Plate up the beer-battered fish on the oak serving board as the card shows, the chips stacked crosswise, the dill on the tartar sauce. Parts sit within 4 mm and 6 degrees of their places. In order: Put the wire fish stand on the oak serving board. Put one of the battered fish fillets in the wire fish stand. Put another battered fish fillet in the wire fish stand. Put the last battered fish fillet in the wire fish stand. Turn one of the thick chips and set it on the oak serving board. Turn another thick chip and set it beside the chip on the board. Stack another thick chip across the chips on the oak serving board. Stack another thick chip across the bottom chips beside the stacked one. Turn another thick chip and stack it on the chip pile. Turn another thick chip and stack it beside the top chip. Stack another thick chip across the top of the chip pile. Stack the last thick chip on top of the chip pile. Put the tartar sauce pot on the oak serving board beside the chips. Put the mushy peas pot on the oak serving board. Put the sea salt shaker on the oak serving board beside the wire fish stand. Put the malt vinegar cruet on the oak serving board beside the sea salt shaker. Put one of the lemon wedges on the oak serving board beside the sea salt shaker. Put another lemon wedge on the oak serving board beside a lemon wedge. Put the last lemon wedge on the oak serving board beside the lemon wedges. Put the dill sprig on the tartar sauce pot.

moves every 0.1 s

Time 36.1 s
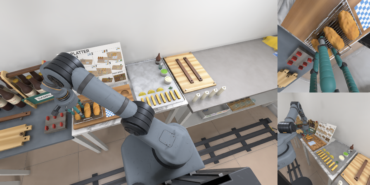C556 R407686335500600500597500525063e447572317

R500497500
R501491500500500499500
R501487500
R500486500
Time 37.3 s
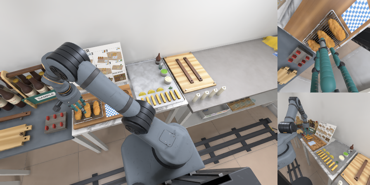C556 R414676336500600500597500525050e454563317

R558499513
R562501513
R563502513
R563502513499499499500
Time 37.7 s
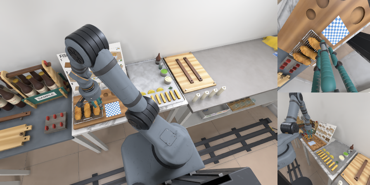C556 R444677343499600501597500526034e469554323

R563502513
R563502513
R563502513
R560502512
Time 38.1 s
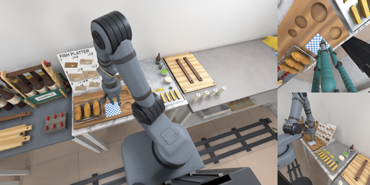C556 R472677348499600500597500526034e485549330

R547502509
R531501506
R524501505500500499500
R523501506e522500509
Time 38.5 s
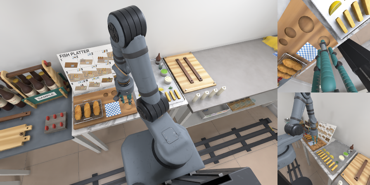C556 R486678351500600500597500526034e496548335

R525501506e527501509
R538502508e536501511
R551504511e547501513
R551511511e542508517
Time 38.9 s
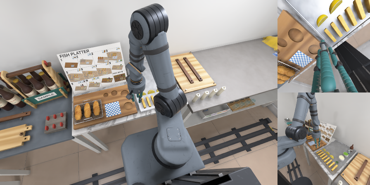C556 R504680355500600500597500526034e512549340

R543519509e530515521
R526521506e518517519
R510517502500500500500e507515512
R502510500e500508506
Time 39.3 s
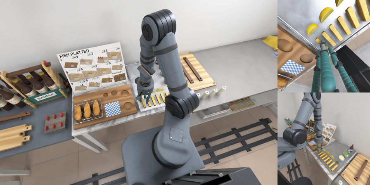C556 R514688357500600500596500526034e520555347

Re499502502
hold
hold
hold
R500508500
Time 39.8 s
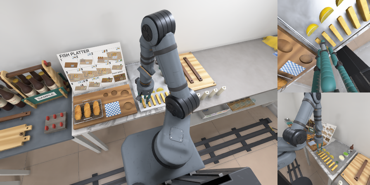C556 R514688357500600500597500526034e520556348

R500516500
R500517500
R500513500
R500506500
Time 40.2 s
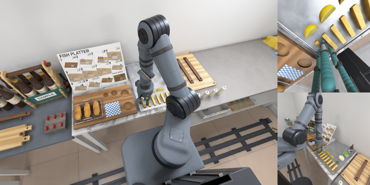C556 R514694356500600500597500526034e517562352

Re511504488
R500500500
Re512502487
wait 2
R500500500500500500486
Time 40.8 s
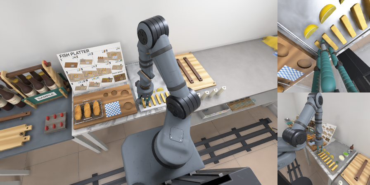C556 R514695357500600500597500526034e517562352

hold
hold
hold
hold
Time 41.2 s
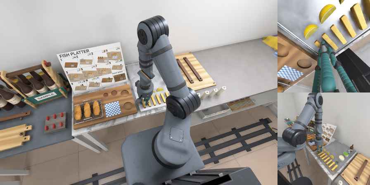C556 R514695357500600500597500526025e517562352

R499498500
R497491499500500500495
R494484499500498500500
R485485498500491500500
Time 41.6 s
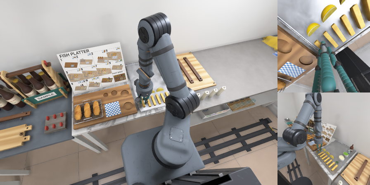C556 R512690356500600500596500529024e517559350

R476489497500483500500e496494481
R469493497500477499500e492498479
R466494496500473500500e487501485
R467496495499472501500e482501493
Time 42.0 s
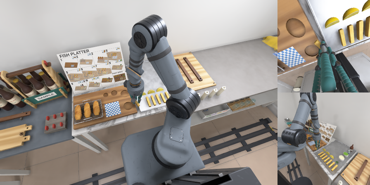C556 R498687355500600500579499562024e512557342

R469498496499472501500e484502494
R469498497500472500500
R469497496500472500500
R470497496500472501500
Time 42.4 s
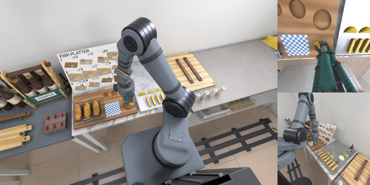C556 R484686353500600500546500589024e504558339

R470498497500472501500
R470498497500472501500
R469498497500472500500
R466498496500472500500
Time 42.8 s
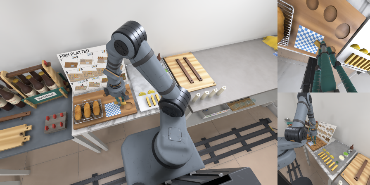C556 R471685352500600500504500600024e497559337

R464498496500473500500
R467500496500478500500
R473503497500484501500
R484507498500492501500
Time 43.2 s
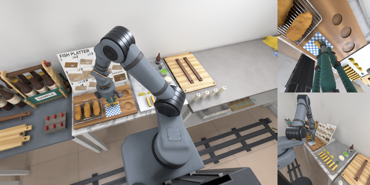C556 R458686350500600499474501597024e488562335

R494509499
R499507500
hold
R500500500
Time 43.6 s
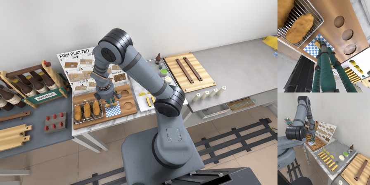C556 R457688350500600500474500597024e486564336

hold
R500500500500499500500
hold
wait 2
R500503501
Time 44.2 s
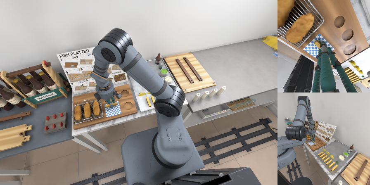C556 R457688350500600500473500596024e486564336

R500506502
R500507501
R500505500
hold
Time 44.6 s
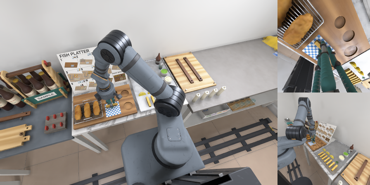C556 R457690351500600500474500596024e484566337

R501501500
hold
R501501500500501499500
hold
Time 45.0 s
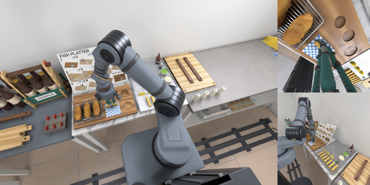C556 R457690351500600500474500597024e484566337

R500501500500500500500
hold
hold
R500501500500500500510
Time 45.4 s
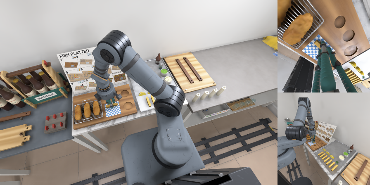C556 R457690351500600500474500596024e484566337

hold
hold
hold
hold
hold
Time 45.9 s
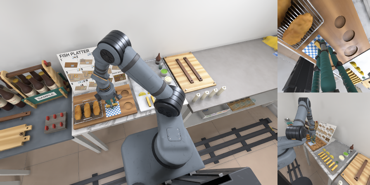C556 R457691351500600500474500596035e484566337

R501491500
R504482501500501500500
R517482502500508500500
R531488504500516500500
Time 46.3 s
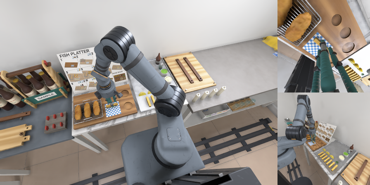C556 R460685351500600500479500598034e489562336

R538493505500523500500
R539497506500527500500
R538499505500528499500
R537499505500528499500
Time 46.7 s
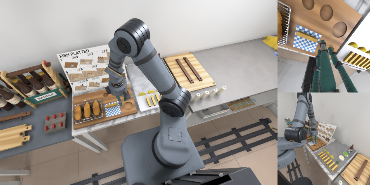C556 R475683353499600500512500599034e500557337

R536499505500529500500
R536499505500529500500
R536499505500528499500
R536499504499528499500
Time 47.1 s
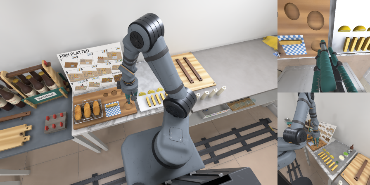C556 R493683355500600501558500582034e511555339

R536499504500528500500
R537499505500528500500
R540499505500528500500e532499502
R541501506500527499500e535502500
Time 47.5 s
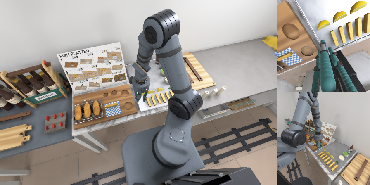C556 R510682357500600500587500549034e524553341

R537505505500522499500e529505502
R530509503500516500500e521506505
R517512503500508500500
R506513502
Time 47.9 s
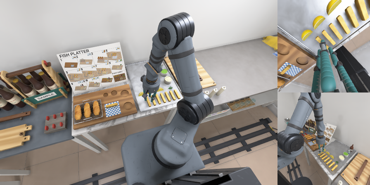C556 R523686359500600500597500526034e533556343

R501508501
hold
hold
hold
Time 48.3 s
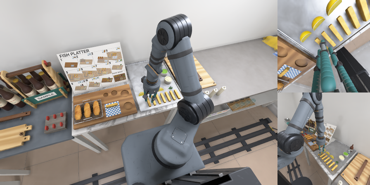C556 R523688359500600500597500526034e532557345

hold
hold
hold
R499508500
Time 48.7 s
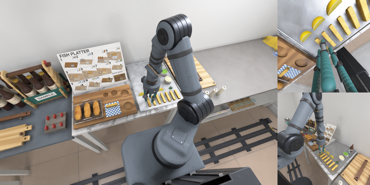C556 R523688359500600500596500526035e532557344

R499516500
R499517500e496515506
R500513500e500512502
R501506499
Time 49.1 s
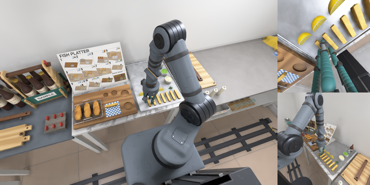C556 R523695359500600500596500526034e530563347

hold
hold
hold
R500500500500499500486
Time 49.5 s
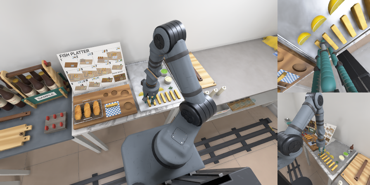C556 R523695359500600500596500526034e530563347

hold
hold
hold
hold
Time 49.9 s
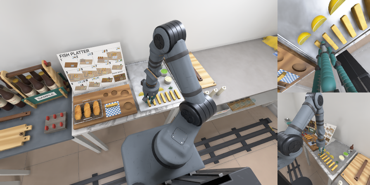C556 R523695359500600500596500527025e530563347

R500499500
R498492499500501500495
R493484498500499500500
R483484494500491500500
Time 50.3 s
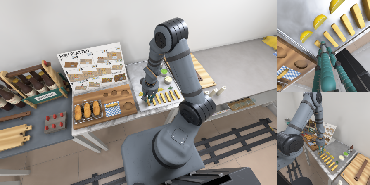C556 R520690359500600501596500529024e530560345

R473488491500483500500
R466492489500476500500
R463495488499473500500
R464497488499472500500
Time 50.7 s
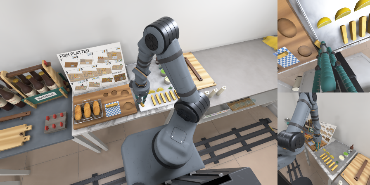C556 R506687354500600500579500562024e522558340

R466497489500472500500
R467497489500472500500
R467497489500472500500
R466497489500472501500
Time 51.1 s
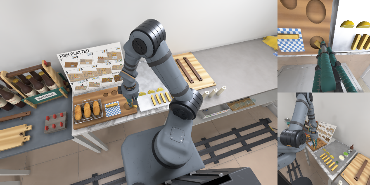C556 R491686349500600501545499589024e511557336

R466497489499472501500
R467497489499472500500
R466498489500472500500
R463498488500472501500
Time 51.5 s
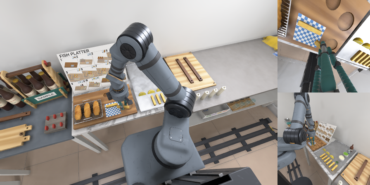C556 R475684344500600500503500600024e501558332

R462497488500473501500
R465500489500478500500
R470503491500485500500
R482508494500492501500
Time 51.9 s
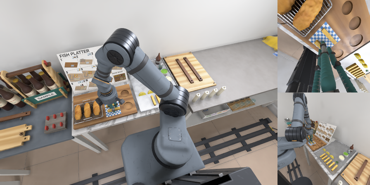C556 R461685339500600500474500597024e491560329

R493510498
R499506500
hold
R500500500
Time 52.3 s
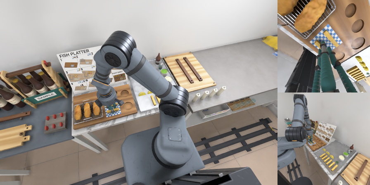C556 R460687339499600500473500596024e489562329

hold
R501500500500500499500
R501500500
hold
hold
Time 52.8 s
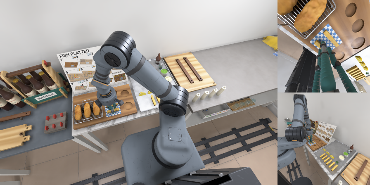C556 R460687339500600500473500596024e489563329

R499504499
R499507499500501500500
R499507499
R500506500
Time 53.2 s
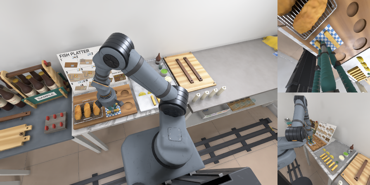C556 R460690339500600500474500597024e487564329

R500503500
hold
hold
R500501500500500500510
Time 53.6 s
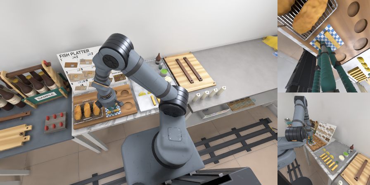C556 R460690339500600500474500597024e487565329

hold
hold
hold
hold
hold
